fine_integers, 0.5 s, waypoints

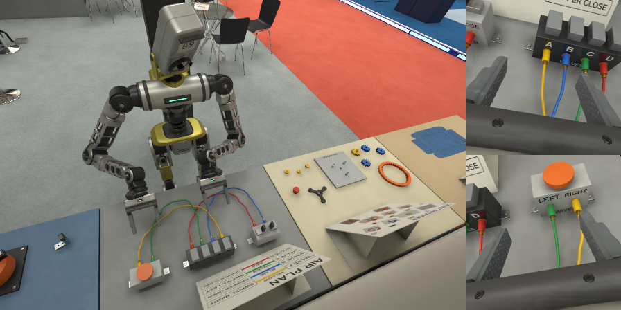R 505 -241 145, 83 -2 -55, -2 -100 0, 80. L 507 52 145, 83 -1 -56, -1 -100 0, 80. Base. Camera 937 -125 1001, -59 30 -75, 37 92 8
50533,-24095,14480,27594,-183,14784,8007,50669,5191,14521,27732,-208,14718,8046,0,0,0

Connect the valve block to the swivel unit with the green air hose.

49670,-24022,14909,27604,-196,14773,8007,50114,6440,14863,27716,-144,14698,8046,25,-1,3
